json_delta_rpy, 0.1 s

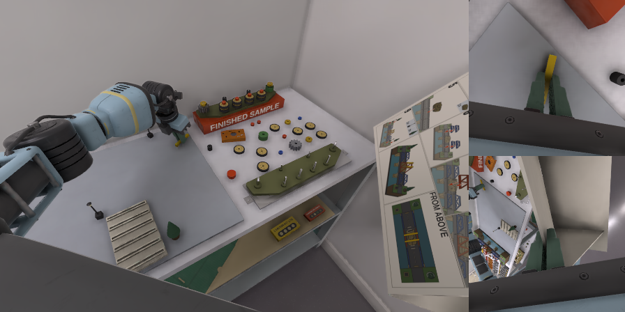R 479 -365 1256, 5 51 -86, -7 -86 -51, 3. L 666 364 875, 22 -7 -97, -25 -97 1, 8. Base. Head 15 46. Camera 138 21 1403, 67 18 -72, 26 -97 0

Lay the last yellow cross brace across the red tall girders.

{"right": {"grip": 0.03}, "left": {"position": {"x": 0.0, "y": -0.1, "z": 2.9}, "grip": 0.05}}
